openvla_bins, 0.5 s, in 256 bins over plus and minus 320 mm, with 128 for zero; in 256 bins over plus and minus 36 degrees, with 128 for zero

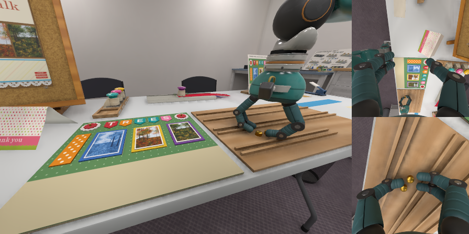R 209 41 296, -1 91 41, -70 -30 65, 22, tips 0 -20 129, 12 19 131, -12 19 130. L -361 -159 72, 0 91 41, -25 -40 88, 67, tips 0 43 146, 12 -41 146, -12 -41 146. Base. Head -14 24. Camera 929, 0 -91 -41

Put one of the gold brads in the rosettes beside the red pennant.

128 127 127 128 128 128 27 128 130 128 128 126 128 128 126 128 128 128 128 128 128 128 137 128 128 128 128 128 128 128 128 128 128 128 128 128 128
